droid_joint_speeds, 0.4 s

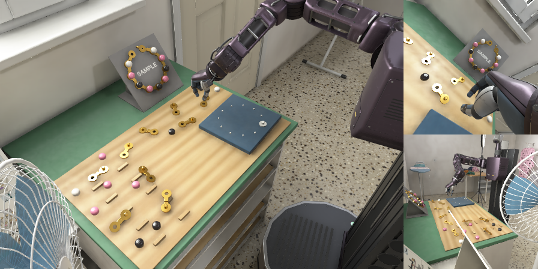R joints 100 17 -120 90 60 -66 102, 583 -42 114, -1 -1 -100, 96 -29 0, 9, tips 13 24 105, 13 55 105, 5 36 63, -8 34 56, -18 33 50. Torso joints 580. Base. Camera 214 725 793, 30 -63 -71, -90 -43 0

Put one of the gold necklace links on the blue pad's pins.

[-0.31, -0.24, 0.01, -0.51, -0.08, 0.12, -0.05, 0.89, 0.000, 0.000, 0.000, 0.000, 0.000, 0.000, 0.000, 0.000, 0.000, 0.000, 0.000, 0.000, 0.000, 0.000, 0.000, 0.000, 0.000, 0.000, 0.000]
